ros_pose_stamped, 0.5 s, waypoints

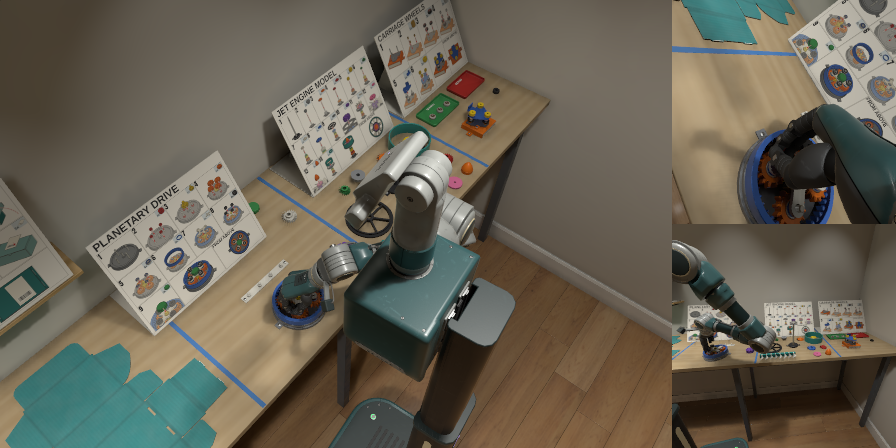R 341 -23 60, 0 2 -100, 87 49 1, 0, tips 27 51 118, 23 58 125, 6 61 126, -10 43 56, -22 42 51. Base. Camera -150 525 1351, 34 -51 -79, -83 -56 0
pose: {position: {x: 0.3408, y: -0.0233, z: 0.0603}, orientation: {x: -0.503, y: -0.864, z: -0.007, w: 0.005}}
gripper: {position: 0.0000}
thumb: {thumb_x: 0.0274, thumb_y: 0.0514, thumb_z: 0.1180}
index: {index_x: 0.0234, index_y: 0.0582, index_z: 0.1249}
middle: {middle_x: 0.0061, middle_y: 0.0606, middle_z: 0.1255}
ring: {ring_x: -0.0105, ring_y: 0.0429, ring_z: 0.0558}
little: {little_x: -0.0220, little_y: 0.0416, little_z: 0.0509}
base: {forward: 0.0000, left: 0.0000, turn_left: 0.000}

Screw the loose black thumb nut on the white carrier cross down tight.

pose: {position: {x: 0.3400, y: -0.0289, z: 0.0585}, orientation: {x: -0.503, y: -0.864, z: 0.000, w: 0.004}}
gripper: {position: 0.0374}
thumb: {thumb_x: 0.0126, thumb_y: 0.0155, thumb_z: 0.1247}
index: {index_x: 0.0235, index_y: 0.0697, index_z: 0.1254}
middle: {middle_x: 0.0064, middle_y: 0.0710, middle_z: 0.1256}
ring: {ring_x: -0.0104, ring_y: 0.0400, ring_z: 0.0656}
little: {little_x: -0.0212, little_y: 0.0388, little_z: 0.0590}
base: {forward: -0.0004, left: -0.0003, turn_left: -0.002}
